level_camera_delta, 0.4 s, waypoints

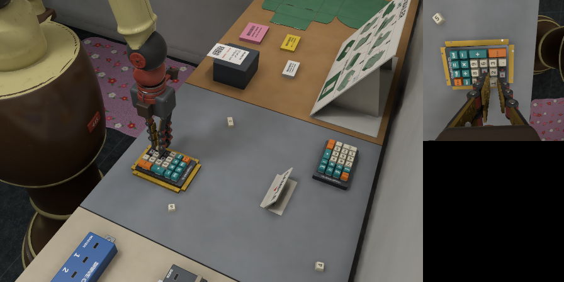R -131 721 653, -1 100 0, -90 -1 43, 15. Base. Camera 779, 0 74 67, 100 0 0

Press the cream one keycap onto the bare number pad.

R500508500500500500495 B500500500
